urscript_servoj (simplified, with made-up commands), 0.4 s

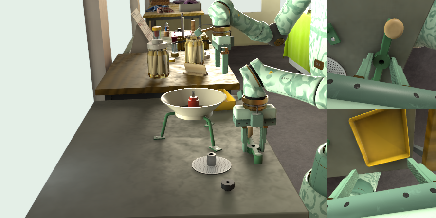R joints 17 35 -10 120 147 164 133, 378 -310 152, 0 0 -100, 0 -100 0, 110. L joints 33 24 -58 98 71 -112 -3, 382 119 15, 1 0 -100, -100 10 -1, 37. Torso joints 353. Base. Camera 698 1124 494, -6 -94 -32, -100 8 -5
right: servoj([0.2951, 0.6059, -0.1773, 2.0860, 2.5633, 2.8683, 2.3189])
right: rq_move(0)
left: servoj([0.5731, 0.4272, -1.0207, 1.7138, 1.2473, -1.9582, -0.0548])
left: rq_move(169)
set_torso([0.353])
set_base([0.000, 0.000, 0.0000])

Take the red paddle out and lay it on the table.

right: servoj([0.2960, 0.6072, -0.1779, 2.0871, 2.5637, 2.8697, 2.3192])
left: servoj([0.5750, 0.4307, -1.0199, 1.7278, 1.2593, -1.9735, -0.0333])
left: rq_move(141)
